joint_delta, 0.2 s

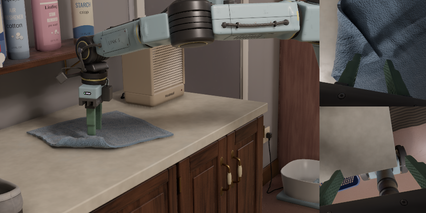R joints 103 9 -86 86 -77 97 -102, 421 22 1055, 0 0 -100, 0 -100 0, 110. L joints 97 58 -115 66 99 -72 32, 515 507 877, 5 3 -100, 44 -90 0, 42. Torso joints 247. Camera -421 1465 1294, 58 -77 -27, -80 -59 -4

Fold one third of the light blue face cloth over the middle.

L492497501496500506499500
